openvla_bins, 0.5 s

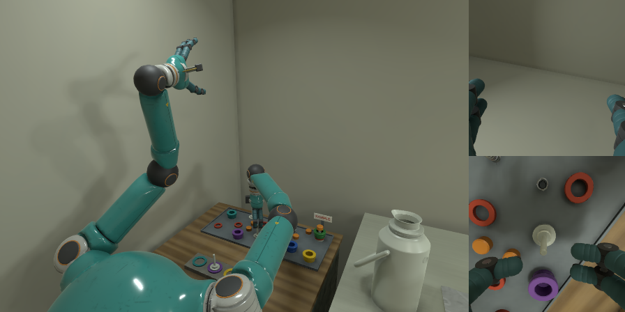R 97 289 1233, 4 95 32, 1 32 -95, 45, tips 0 -32 129, 12 30 130, -12 30 130. L -114 -269 872, 36 -39 85, 19 92 35, 126, tips 0 75 145, 12 -74 147, -12 -74 147. Base. Camera 756, -5 -94 -33

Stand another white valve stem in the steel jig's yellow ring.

129 136 132 128 130 128 90 128 128 128 128 128 128 128 128 128 128 128 128 128 128 128 255 128 128 128 128 128 128 128 128 128 128 128 128
